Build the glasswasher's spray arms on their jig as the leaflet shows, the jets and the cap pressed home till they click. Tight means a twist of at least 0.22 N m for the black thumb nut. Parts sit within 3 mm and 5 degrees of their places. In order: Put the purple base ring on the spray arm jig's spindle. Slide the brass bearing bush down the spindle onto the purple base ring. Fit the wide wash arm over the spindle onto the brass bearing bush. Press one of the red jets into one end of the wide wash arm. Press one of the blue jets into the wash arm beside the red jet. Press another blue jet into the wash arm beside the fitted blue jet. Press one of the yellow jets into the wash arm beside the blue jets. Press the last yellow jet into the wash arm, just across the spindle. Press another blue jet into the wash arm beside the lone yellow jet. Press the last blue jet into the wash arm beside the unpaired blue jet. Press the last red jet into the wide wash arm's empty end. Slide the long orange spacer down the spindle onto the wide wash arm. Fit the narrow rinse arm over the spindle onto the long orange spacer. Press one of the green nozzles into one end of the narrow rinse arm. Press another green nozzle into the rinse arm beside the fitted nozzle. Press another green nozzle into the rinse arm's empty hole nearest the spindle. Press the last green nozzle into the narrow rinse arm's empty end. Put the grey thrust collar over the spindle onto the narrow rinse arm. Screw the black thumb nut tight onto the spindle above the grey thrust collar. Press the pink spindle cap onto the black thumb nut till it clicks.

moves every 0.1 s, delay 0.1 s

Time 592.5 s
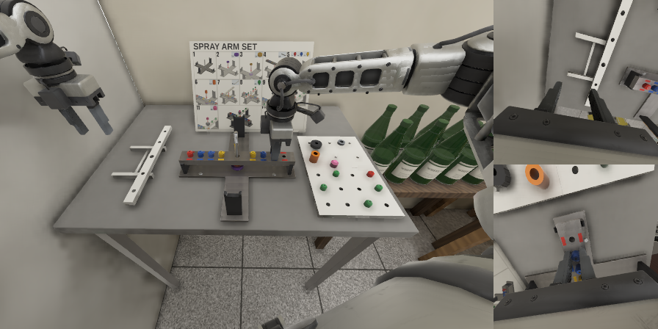C546 R522596345500600500500500400015e588527317 L409573342500600500600500500052e407521270 E480546

R501499500499500499509
hold
R501500500500500500509
R501500500500500500509
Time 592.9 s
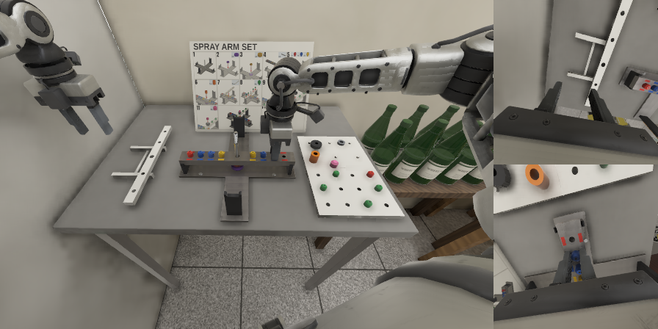C546 R522596345500600500500500400016e587527317 L409573342500600500600500500052e407521270 E480546

hold
hold
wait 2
R501499500500500500510
R501499500500500500503
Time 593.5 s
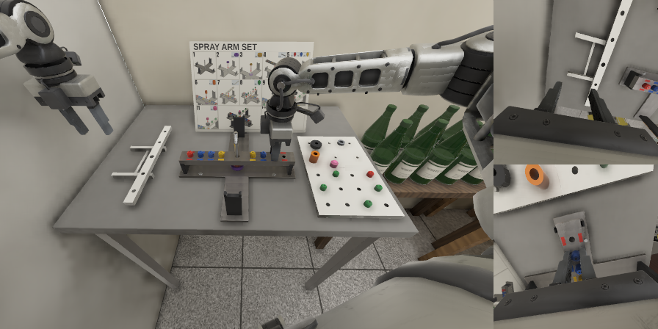C546 R522596345500600500500500400016e587527317 L409574342500600500600500500052e407521270 E480546

R499499500500500500497
R499500500
hold
R500500500500500500497
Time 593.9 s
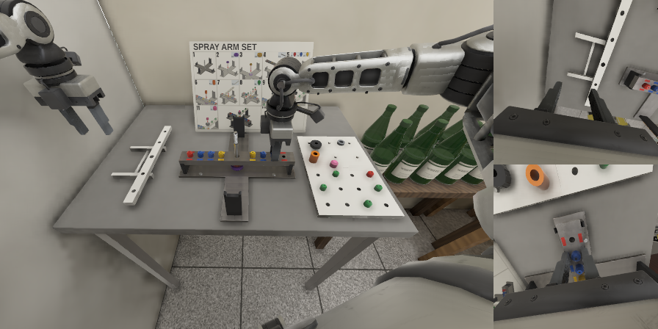C546 R522596345500600499500499400023e587527317 L409574342500600500600500500052e407521270 E480546

hold
hold
hold
R500500500500500500504
hold
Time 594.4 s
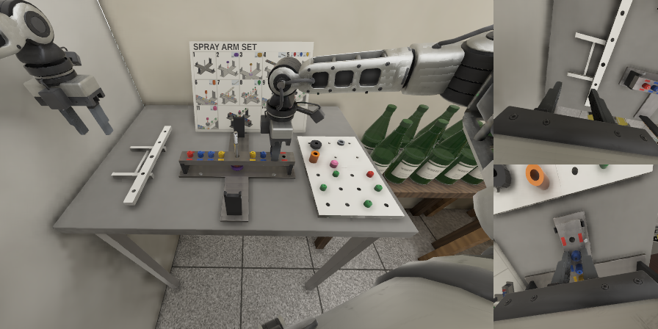C546 R522596345500600499500499400021e587527317 L409573342500600500600500500052e407521270 E480546

R500498500
R500493500
R500489500
R499489500
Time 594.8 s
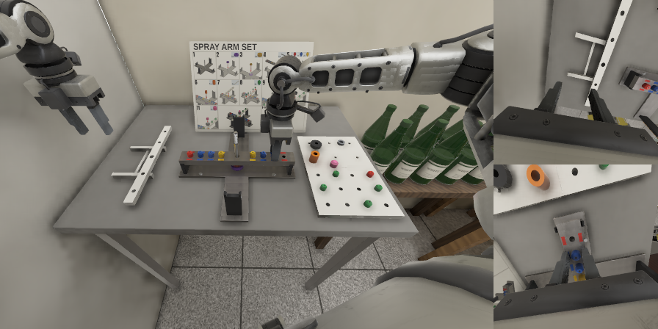C546 R522594345500600499500499400024e587527316 L409574342500600500600500500052e407521270 E480546

R499492500
hold
hold
hold
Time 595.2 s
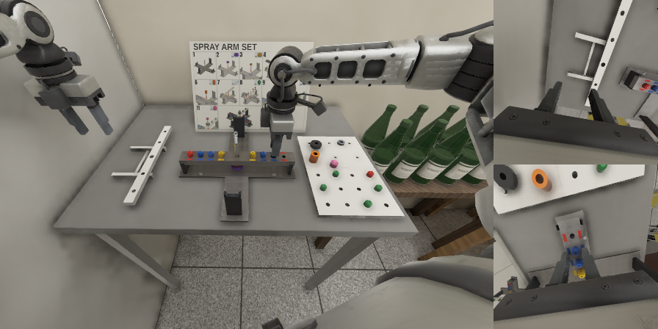C546 R522591345500600499500499400024e588525316 L409574342500600500600500500052e407521270 E480546

R500500500500500500476
hold
hold
hold
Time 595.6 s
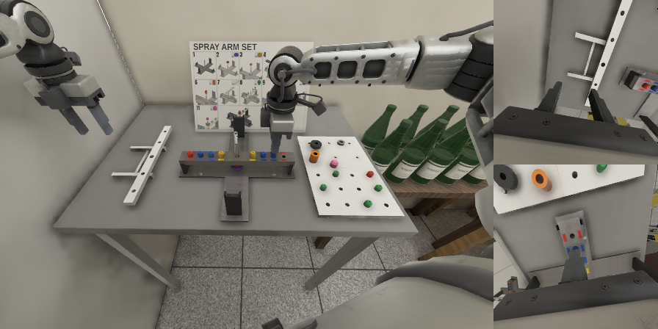C546 R522591345500600499500499400000e588525316 L409574342500600500600500500052e407521270 E480546

R500503500
R500507500
R500509500
R500509500
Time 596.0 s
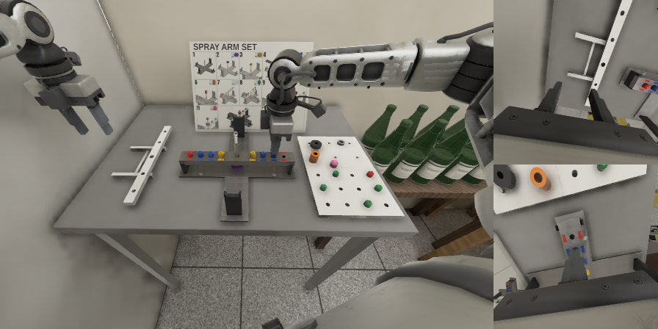C546 R522592345500600499500499400000e587526316 L409573342500600500600500500052e407521270 E480546

R500511500
R500514500
R500515500
hold
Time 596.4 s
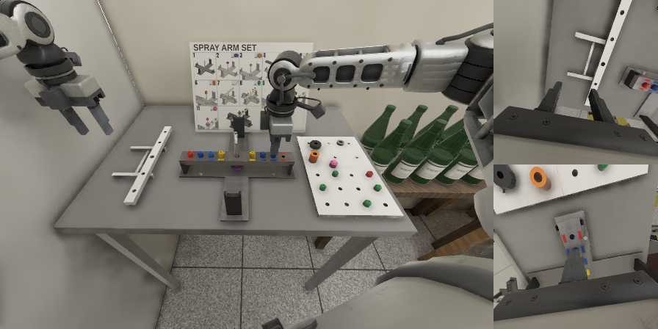C546 R522593346500600500500500400000e587526317 L409573343500600500600500500052e407521271 E480546

R500511500
R500505500
R500501500
hold
R500501500
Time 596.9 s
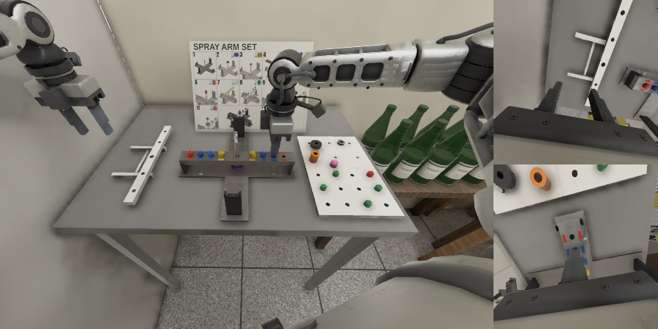C546 R522592345500600499500499400000e587526316 L409574342500600500600500500052e407521270 E480546

hold
hold
R502490499500500500528
R508482499
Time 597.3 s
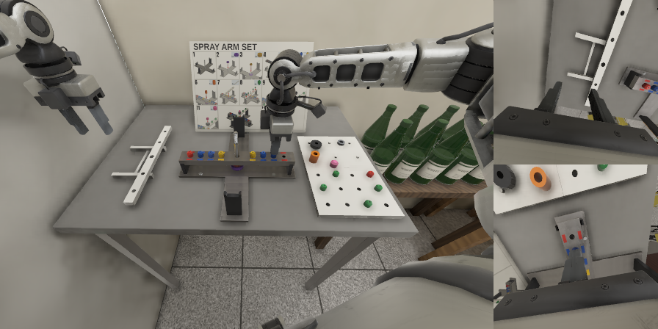C546 R522592345500600499500499400000e587526316 L409573342500600500600500500052e407521270 E480546

R527488497
R549501495e538501476
R561508493
R563510493
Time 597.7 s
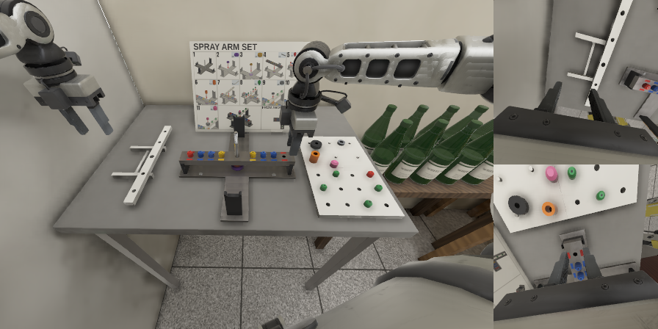C546 R537589343500600500500500400028e597525311 L409573342500600500600500500052e407521270 E480546

R563511493
R563511493
R563511492
R563511493
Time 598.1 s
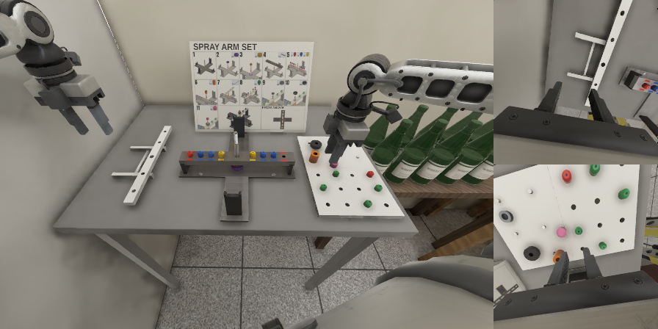C546 R568594340500600500500500400028e618532289 L409573342500600500600500500052e407521270 E480546

R562511493
R558512494
R541516495
R522521497
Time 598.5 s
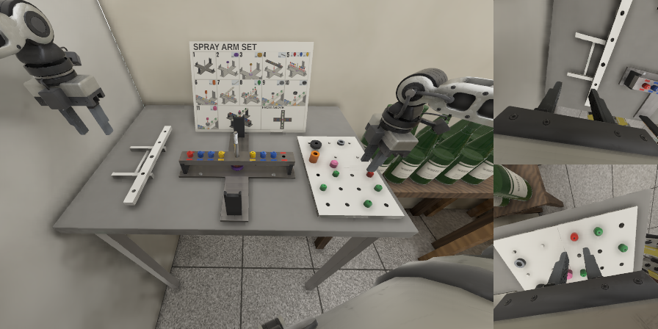C546 R591600337499600500500500400028e625535275 L409573342500600500600500500052e407521270 E480546

R509522499
R502517501
R500510500
hold
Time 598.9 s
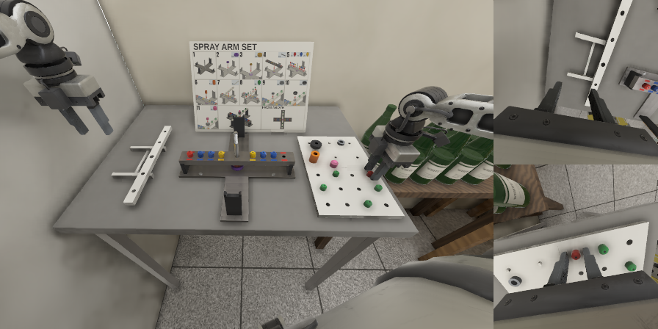C546 R593607337500600499500499400028e625535275 L409573342500600500600500500052e407521270 E480546

R500500500
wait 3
R499500500500500500472
hold
R500500500
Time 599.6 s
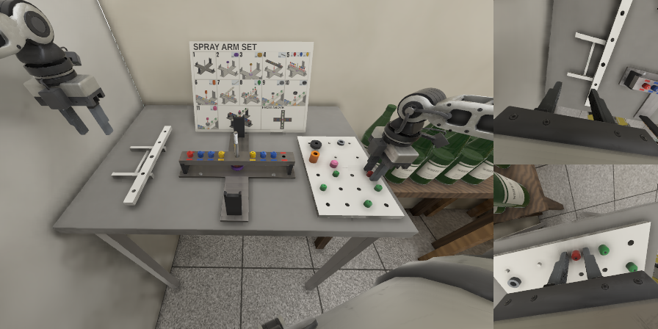C546 R593607337500600500500500400028e625535275 L409573342500600500600500500052e407521270 E480546

hold
hold
hold
hold
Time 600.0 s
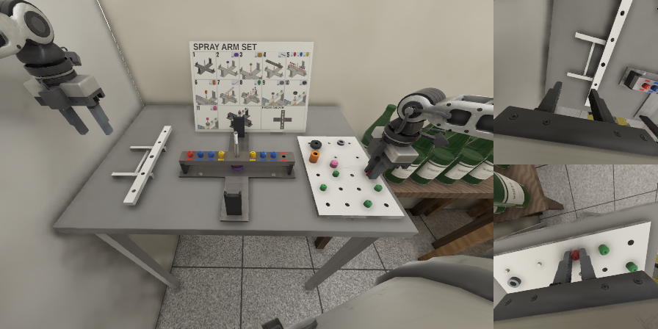C546 R593607337500600500500500400015e625535275 L409574342500600500600500500052e407521270 E480546

hold
R500495500
R500486500
R494475501
R484466502
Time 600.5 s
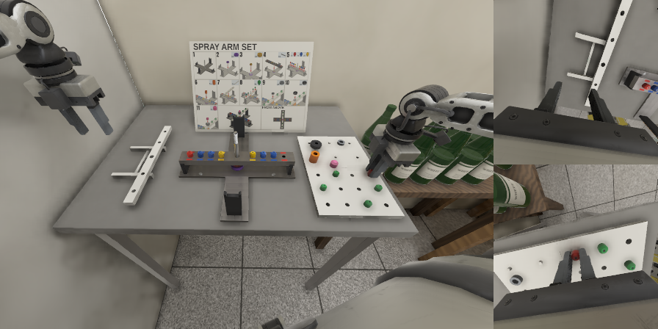C546 R593604337500600500500500400015e625535274 L409574342500600500600500500052e407521270 E480546

R469468504
R451482506
R440493508
R437496509e476488543 Le500500500
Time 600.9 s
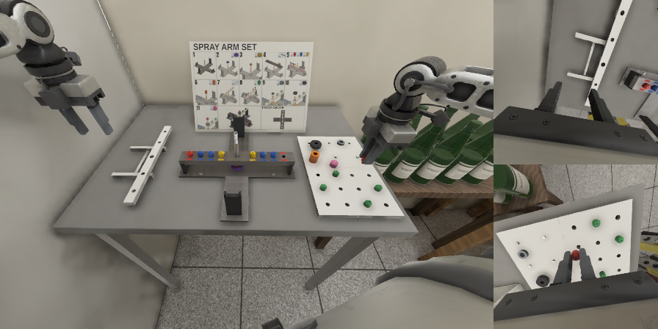C546 R580593339500600500500500400015e623533281 L409573342500600500600500500052e407521271 E480546

R437496508e471484543
R437494508e467486542
R438496507
R441497507
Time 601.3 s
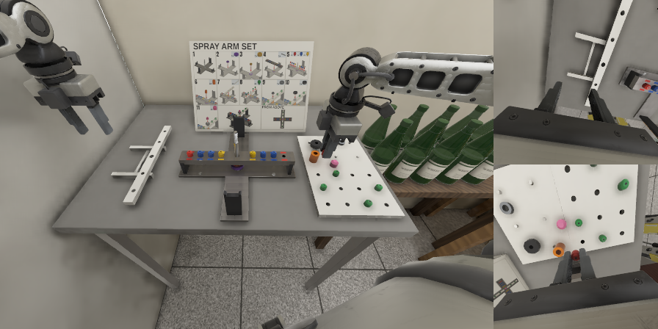C546 R550590342501600499500499400015e606527304 L409573342500600500600500500052e407521270 E480546

R451497506
R464497505
R480498503
R492499501
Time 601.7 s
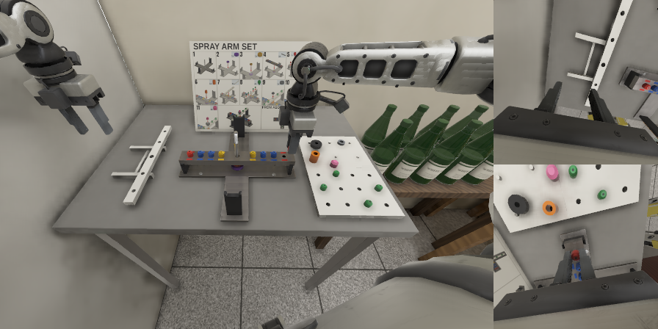C546 R532589345501600499499499400015e595525312 L409573342500600500600500500052e407521270 E480546

hold
hold
R500505500
R500511500
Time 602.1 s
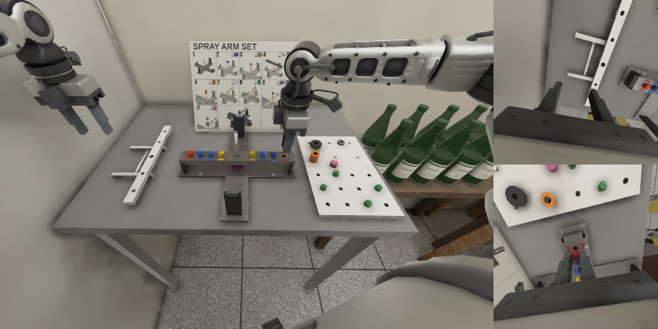C546 R530589345500600500500500400015e594525313 L409573342500600500600500500052e407521270 E480546

R501512500
R501510501
R500509501
R500508500
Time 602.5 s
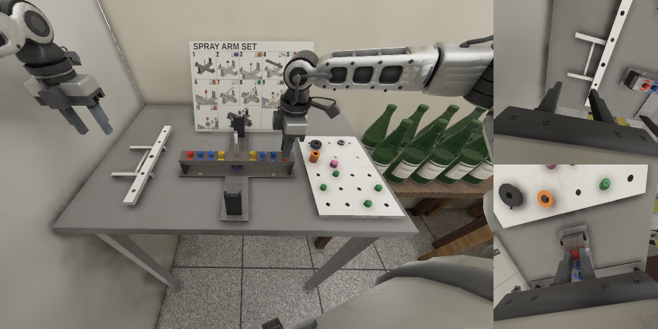C546 R530594345500600500500500400015e593527313 L409573342500600500600500500052e407521270 E480546

R500505499
hold
R500502500
hold
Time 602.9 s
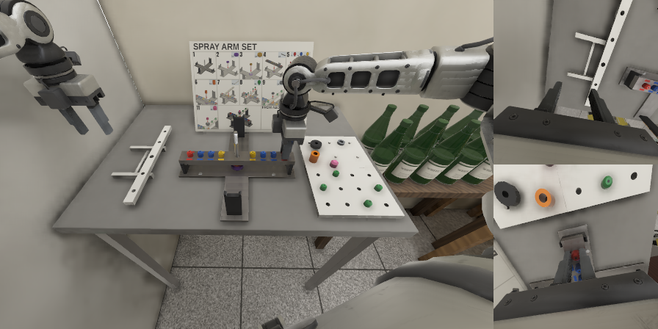C546 R530595345500600500500500400015e593528313 L409573342500600500600500500052e407521271 E480546

R500503500
R500510500
R500517500
R501518500
R501516500
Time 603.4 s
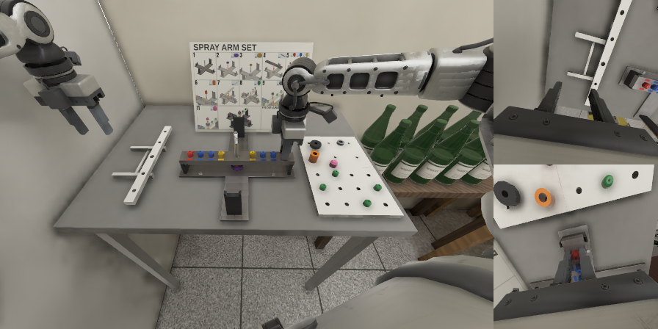C546 R530596346500600501500501400016e593528314 L409573343500600500600500500052e407521271 E480546

R501508500
R501501500e499495500
R501500500e500497500
Re500499500
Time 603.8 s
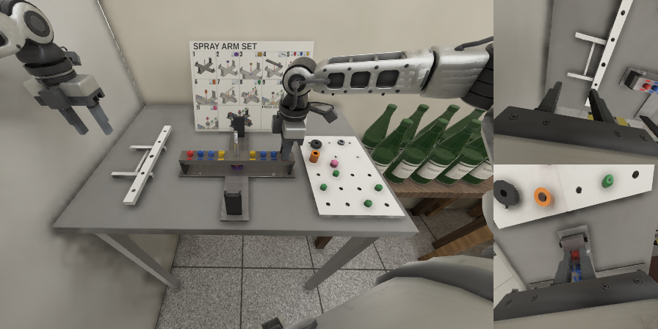C546 R530595345500600500500500400015e593527313 L409573342500600500600500500052e407521270 E480546

R501499499
hold
hold
R501500500500500499509
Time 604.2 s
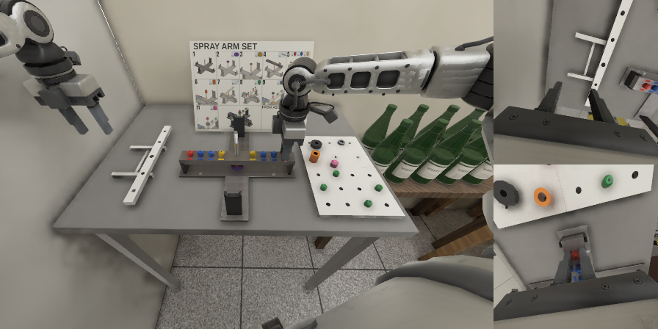C546 R530596345500600500500500400015e593527313 L409573342500600500600500500052e407521270 E480546

hold
R501500500500500500509
R501499500500500500509
hold
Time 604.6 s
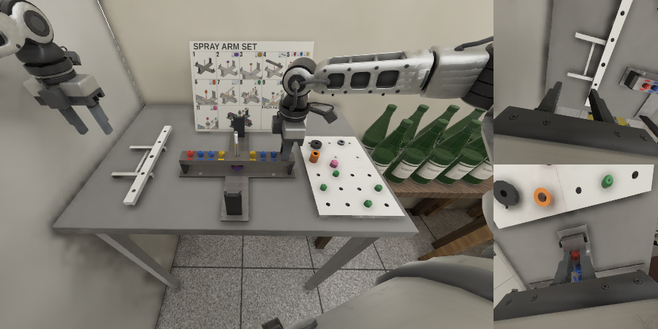C546 R530596345500600500500500400016e593527313 L409573342500600500600500500052e407521270 E480546

hold
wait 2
R501500500500500500510
R501500500500500500503
R500500500500500500497
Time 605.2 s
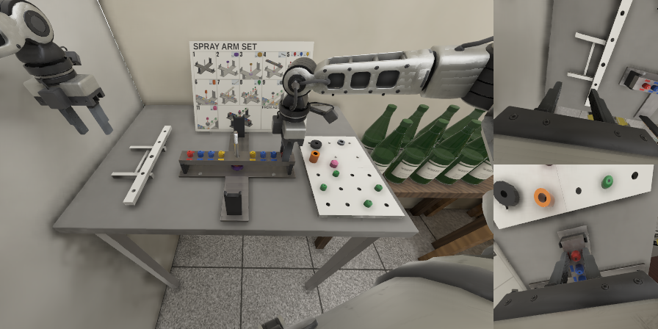C546 R530596345500600500500500400026e593527313 L409573342500600500600500500052e407521270 E480546

hold
hold
hold
hold
R500500500500500500497
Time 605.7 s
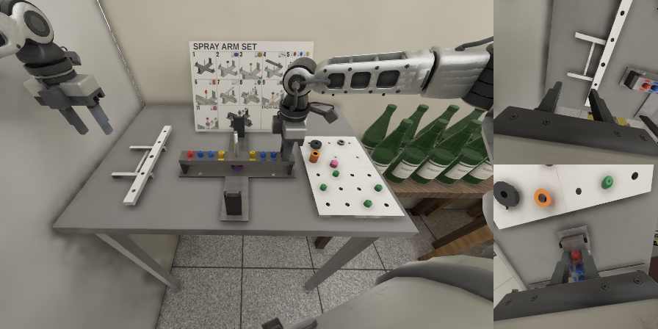C546 R530596345500600500500500400023e593527313 L409573342500600500600500500052e407521270 E480546

hold
hold
R500500500500500500504
hold
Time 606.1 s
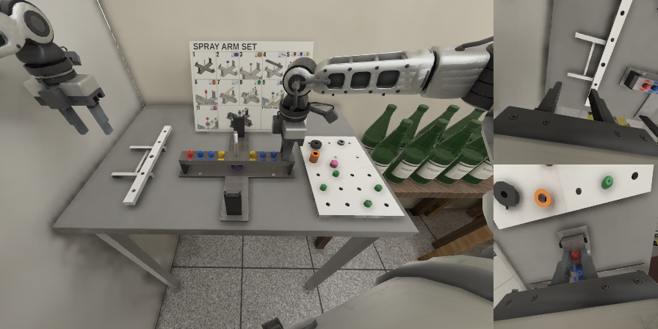C546 R530596345500600500500500400022e593527313 L409573342500600500600500500052e407521270 E480546

R500499500
R500495500
R499490500
R499489500
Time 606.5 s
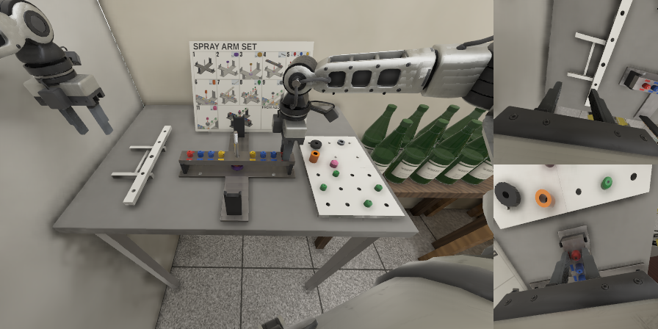C546 R530594345500600500500500400024e593527313 L409573342500600500600500500052e407521270 E480546

R499490500
R500494500
hold
hold
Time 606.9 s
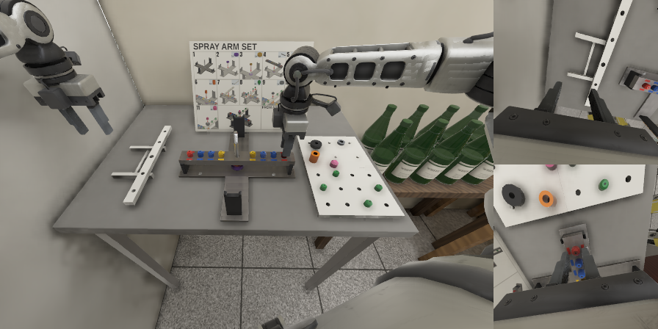C546 R530591345500600500500500400024e594526313 L409573342500600500600500500052e407521270 E480546

R500500501501500500476
hold
R500500500
hold
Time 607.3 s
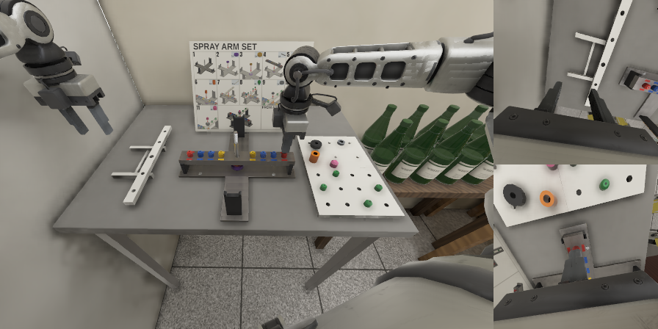C546 R530591345500600501500501400000e594526313 L409573342500600500600500500052e407521270 E480546

R500501500
R500505500
R500509500
R500509500
R500510500
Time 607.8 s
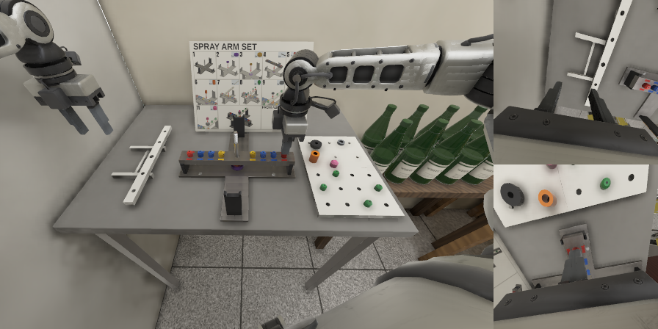C546 R530592345500600501500501400000e594526313 L409573342500600500600500500052e407521271 E480546

R500512500
R500515500
hold
R500514500
R500508500
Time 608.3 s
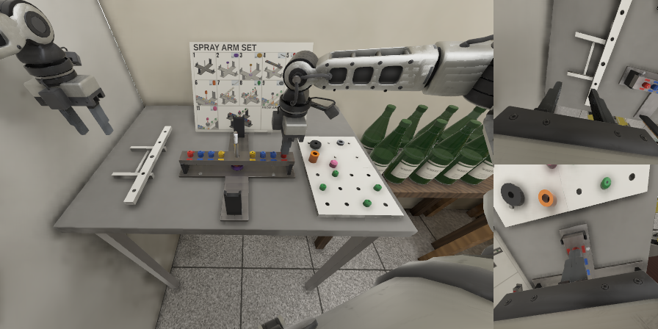C546 R530593346500600502500502400000e593527314 L409573343500600500600500500052e407521271 E480546

R500502500
R500501500
hold
hold
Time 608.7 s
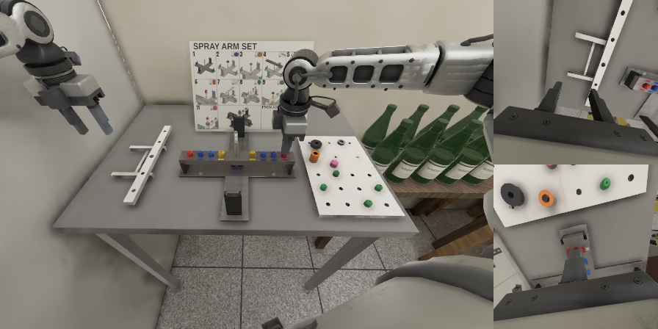C546 R530592345500600501500501400000e594526313 L409573342500600500600500500052e407521270 E480546

hold
R501492500500500500538 L506507502500500500490
R506485501 L513516504
R523493507 L521528507
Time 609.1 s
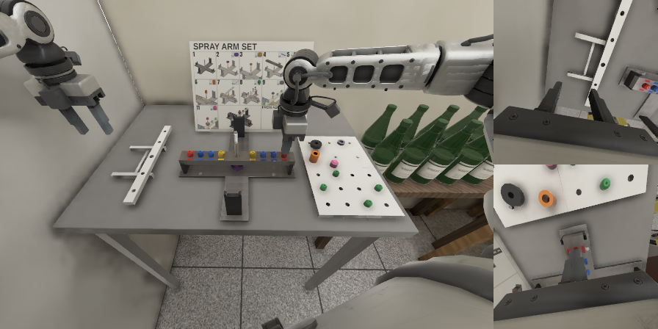C546 R530591345500600501500501400000e594526313 L410574343500600500600500500043e407522271 E480546

R540508512 L528536509
R548517514 L532539511
R547518513e522506483 L530537510e520517512
R536515510 L522529507500500500500e517513511
